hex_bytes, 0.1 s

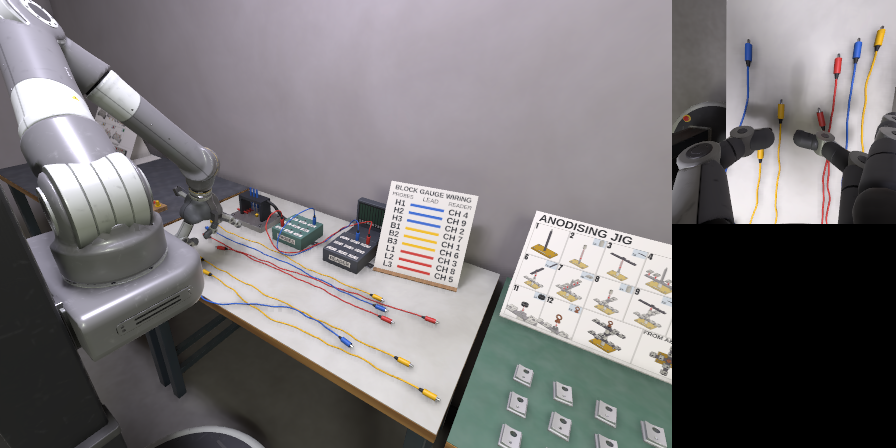R -392 585 916, -20 96 19, 54 -6 84, 22, tips 0 -24 158, 30 124 158, 0 22 160, -30 124 157. Camera 667, 2 49 87, 100 -4 0

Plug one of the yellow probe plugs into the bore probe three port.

7FB7FA8537DC8AB7F3DA8800800800800800800800800800800800800
